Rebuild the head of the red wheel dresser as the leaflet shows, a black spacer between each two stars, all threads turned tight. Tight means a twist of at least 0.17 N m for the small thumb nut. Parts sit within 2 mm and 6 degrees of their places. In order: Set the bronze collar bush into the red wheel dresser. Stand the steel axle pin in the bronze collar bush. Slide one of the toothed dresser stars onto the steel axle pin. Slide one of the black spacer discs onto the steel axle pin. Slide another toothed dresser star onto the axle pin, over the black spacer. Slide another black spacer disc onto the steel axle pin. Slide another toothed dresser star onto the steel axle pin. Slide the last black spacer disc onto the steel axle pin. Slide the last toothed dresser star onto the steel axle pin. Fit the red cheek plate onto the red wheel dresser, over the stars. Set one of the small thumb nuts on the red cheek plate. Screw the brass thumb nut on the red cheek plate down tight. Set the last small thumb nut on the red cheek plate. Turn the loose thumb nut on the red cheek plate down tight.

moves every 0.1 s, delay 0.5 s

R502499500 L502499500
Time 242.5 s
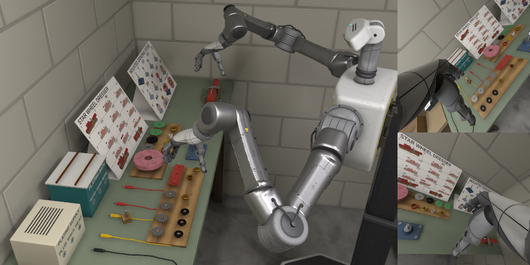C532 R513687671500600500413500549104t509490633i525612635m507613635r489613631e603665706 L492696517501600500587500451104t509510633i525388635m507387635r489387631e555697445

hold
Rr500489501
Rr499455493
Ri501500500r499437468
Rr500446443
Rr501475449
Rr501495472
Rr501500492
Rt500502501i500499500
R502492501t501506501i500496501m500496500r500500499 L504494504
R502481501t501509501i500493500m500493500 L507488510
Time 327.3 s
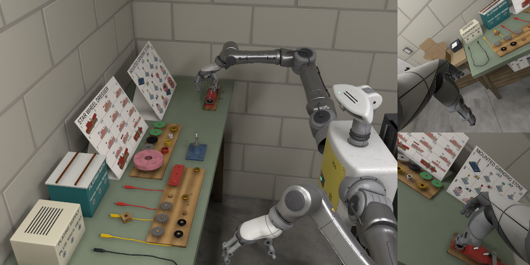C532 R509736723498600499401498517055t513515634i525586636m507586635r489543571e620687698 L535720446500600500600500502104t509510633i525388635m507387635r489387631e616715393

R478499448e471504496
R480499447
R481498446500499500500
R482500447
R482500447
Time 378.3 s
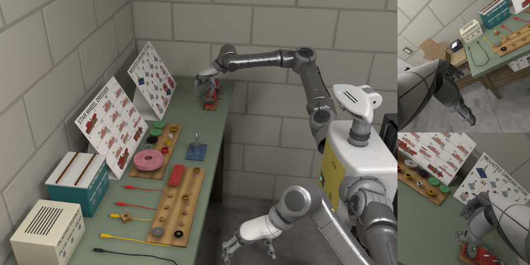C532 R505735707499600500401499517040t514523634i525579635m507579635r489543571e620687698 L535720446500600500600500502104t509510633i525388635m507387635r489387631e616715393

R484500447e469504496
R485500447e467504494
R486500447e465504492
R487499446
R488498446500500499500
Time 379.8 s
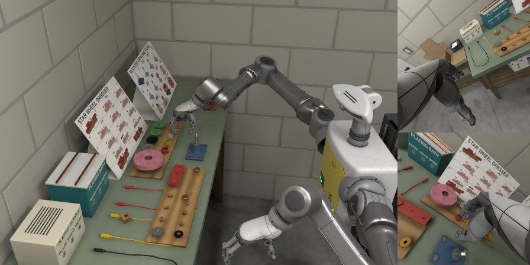C532 R484735623500600500401500516039t514523634i525579635m507579635r489543572e574692685 L535721446500600500600500502104t509510633i525388635m507387635r489387631e616715393

R499499445e470496461
R500499445e472498460
R501499445e474499458
R501499446e476499455
R502499446e479499455
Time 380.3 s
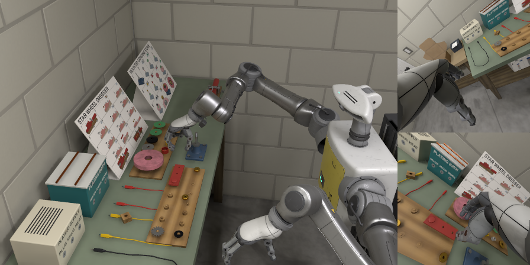C532 R481735593500600500401500516039t514523634i525579635m507579635r489543572e555692668 L535721446500600500600500502104t509510633i525388635m507387635r489387631e616715393

R502499446e481500453
R502499446e484500452
R503499445e487499450
R503499446e490499449
R502499446e492502446
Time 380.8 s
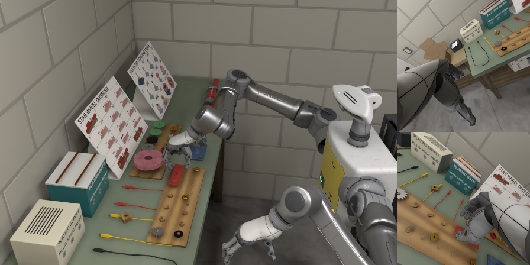C532 R481735563500600501401500516039t514523634i525579635m507579635r489543572e540690645 L535721446500600500600500502104t509510633i525388635m507387635r489387631e616715393

R502503447e495504448
R502507449e498505449
R502517458
R502530469
R501533483
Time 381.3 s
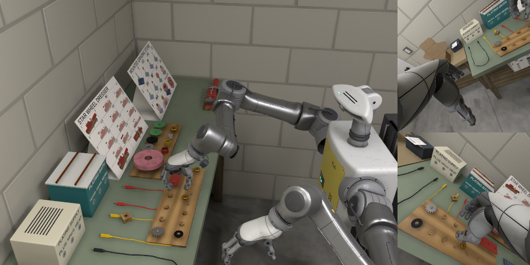C532 R482735533501600501401500516039t514523634i525579635m507579635r489543572e533689618 L535721446500600500600500502104t509510633i525388635m507387635r489387631e616715393

R501528495
R501517500
R502507501
hold
hold
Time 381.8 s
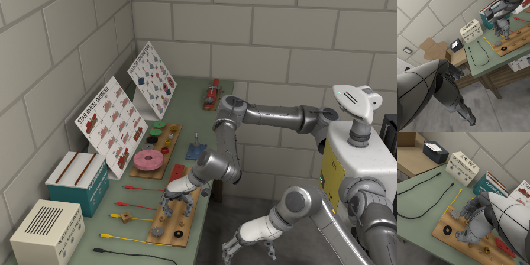C532 R483745510501600501401500516039t514523634i525579635m507579635r489543572e532693594 L535721446500600500600500502104t509510633i525388635m507387635r489387631e616715394

hold
hold
R501499502
R502499503
R502499503
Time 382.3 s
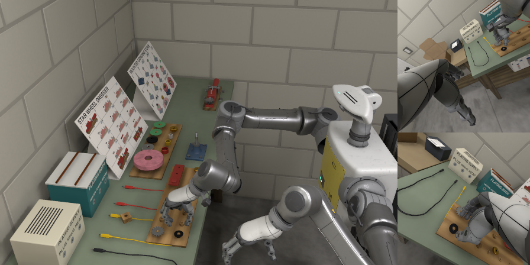C532 R483751509500600500401500516039t514523634i525579635m507579635r489543572e531699593 L535721446500600501600500502104t509510633i525388635m507387635r489387631e616715393

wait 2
R501508501500500501500
R502517500500500502500e499509498
R502523500500500502500e499511498
R502523500500500502500
R502519501
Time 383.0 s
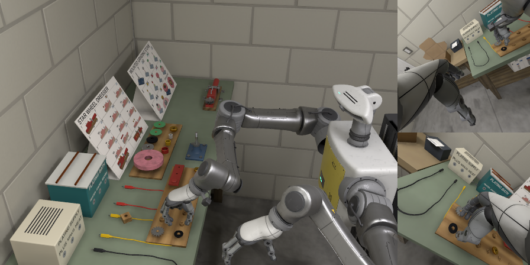C532 R483751510500600500401500516039t514523634i525579635m507579635r489543572e531699593 L535721446500600501600500502104t509510633i525388635m507387635r489387631e616715393

R501512501
R501506502
hold
hold
hold
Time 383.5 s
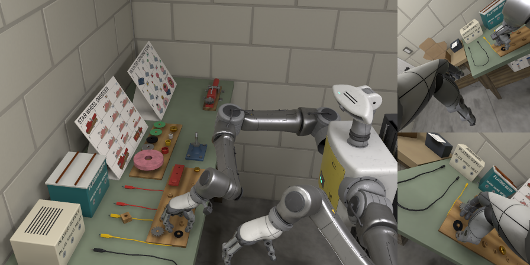C532 R483760509497600501401497516039t514523634i525579635m507579635r489543572e530703593 L535721446500600501600500502104t509510633i525388635m507387635r489387631e616715393

Rt501503500i500496500m500497500
Rt501505500i500495500m500495500
R501499501i500495500
Rt501504500i500495500m500495500
Rt501504500i500495500m500495500
Ri500495500m500495500
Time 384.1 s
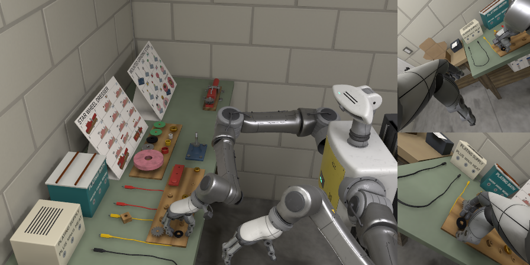C532 R483764509497600501401497516039t514523634i525579635m507579635r489543572e530705593 L535721446500600501600500502104t509510633i525388635m507387635r489387631e616715393

Rt500499500i500500499m500498500
Rt500504499i500497499m500499499r500500499
Rt501509498i499495499m500497499r500500497
Rt501510498
Rt501509498i499495499m500496499r500500497
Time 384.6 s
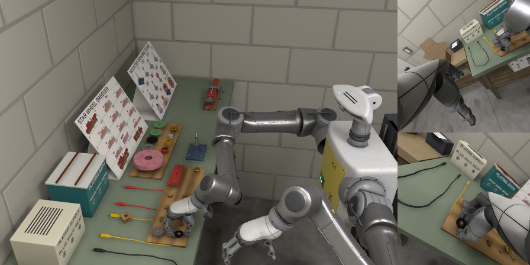C532 R483764509497600501401497516027t515528634i526572636m507571635r489543572e530705593 L535721446500600501600500502104t509510633i525388635m507387635r489387631e616715393

Rt501509498r500500497
Rt501509498i499494498r500500497
Rt501508498r500500497
hold
R501494501t501509498r500501497
R501484502
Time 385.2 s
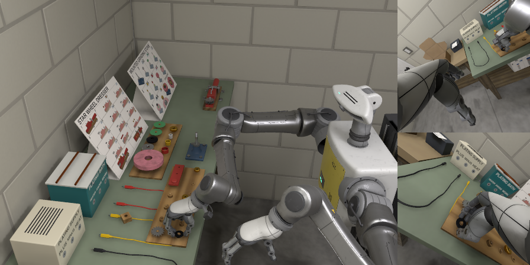C532 R483764509497600501401497516025t515530634i526571636m507571635r489543568e530705593 L535721446500600501600500502104t509510633i525388635m507387635r489387631e616715393

R502473507
R503464514t500509498r500501498
R504459522e502476518
R504456529e504472526
R503460537t500509498i500495499r500501499
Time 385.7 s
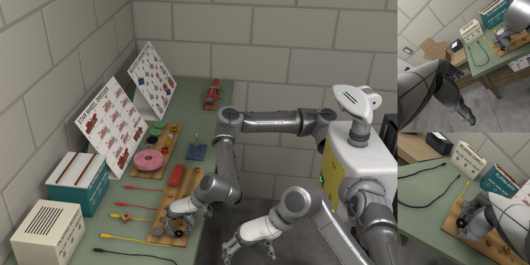C532 R483762509497600501401497516025t515529634i525571635m507570635r489544564e530705593 L535721446500600501600500502104t509510633i525388635m507387635r489387631e616715393

R502469545
R500480552
R499490555e508494548
R498496557500500499500
R498498557
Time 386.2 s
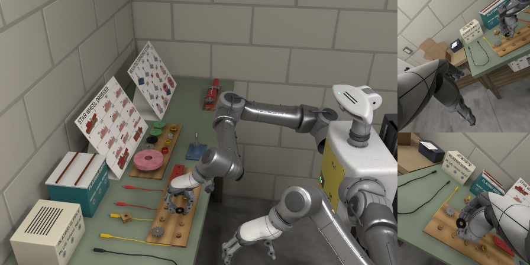C532 R484741522496600500401496516025t515529634i526571635m507570635r489545561e531692606 L535721446500600501600500502104t509510633i525388635m507387635r489387631e616715393

R498499557500500498500
R498499556
R499499556e520501543
R499499556e523500543
R499499556e524502540
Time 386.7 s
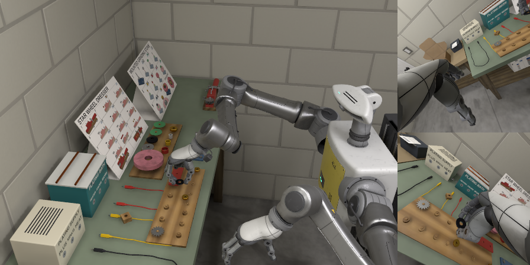C532 R483735550497600500401497516025t515529634i526571636m507570635r489546561e536689633 L535721446500600501600500502104t509510633i525388635m507387635r489387631e616715393

R500499556e525503537
R501500556500500499500e528503537
R502499557e529502534
R503499557e531502532
R505499556500501499500e532502530
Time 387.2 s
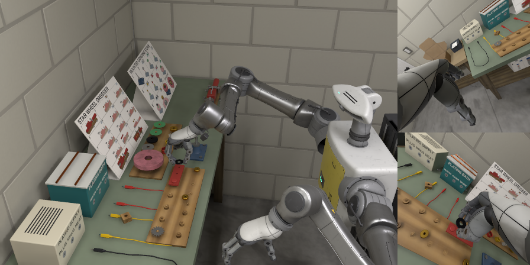C532 R482735577498600500401498516025t515529634i526571636m507570635r489546561e545690653 L535721446500600501600500502104t509510633i525388635m507387635r489387631e616715393

R506500556e533500527
R506499555
R508499555
R509499555
R510499556
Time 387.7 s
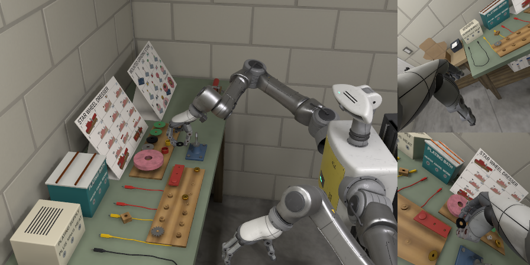C532 R482735607499600500401499516025t515529634i526571636m507570635r489546561e560691674 L535721446500600501600500502104t509510633i525388635m507387635r489387631e616715393

R511499555
R512499555
R513499554
R514499554500500501500
R515499553
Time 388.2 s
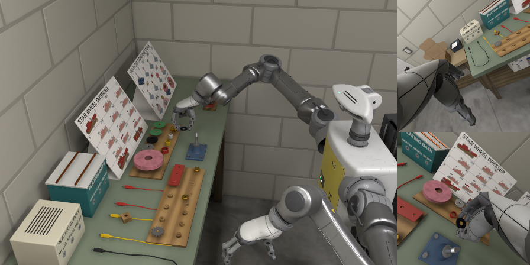C532 R485735637500600500401500516025t515529634i526571636m507570635r489546561e579691688 L535721446500600501600500502104t509510633i525388635m507387635r489387631e616715393

R516499553
R517500553
R517499553
R518499553501500501500
R518499553
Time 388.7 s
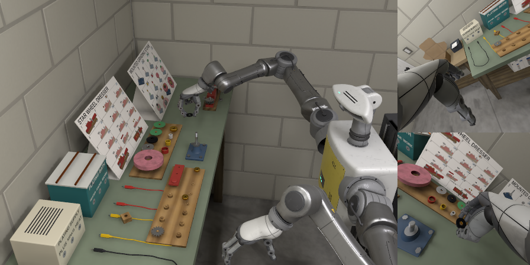C532 R491735667499600500401499516025t515529634i526571636m507570635r489546561e598691695 L535721446500600501600500502104t509510633i525388635m507387635r489387631e616715393

R518499552
R518499552
R518499552
R518499552
R518498552
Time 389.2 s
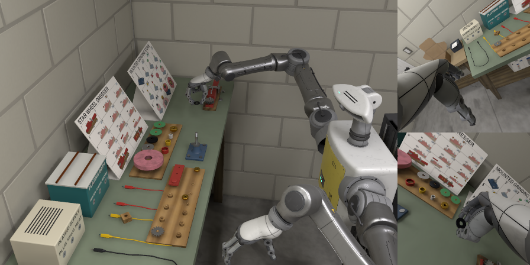C532 R499736696498600500401498516025t515529634i526571636m507570635r489546561e613688698 L535720446500600501600500502104t509510633i525388635m507387635r489387631e616715393

R517503549
R515513543
R511520530
R506521515501500501500
R503515504
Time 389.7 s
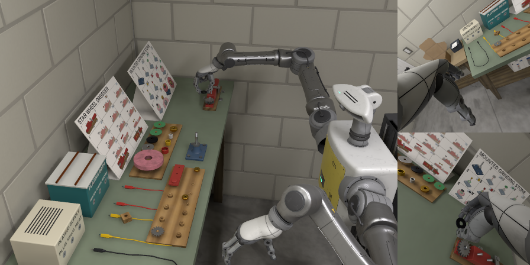C532 R508736724498600500401498516025t515529634i526571636m507570635r489546561e619687698 L535720446500600500600500502104t509510633i525388635m507387635r489387631e616715393

R502506500
hold
hold
hold
R501499499
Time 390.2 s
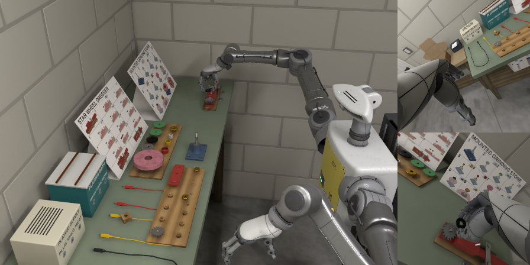C532 R513744741497600500401498515025t515529634i526571636m507570635r489546561e617689698 L535720446500600500600500502104t509510633i525388635m507387635r489387631e616715393

R503503497
R506509494
R507512493
R504512496
R502509498499500500500
R501506499
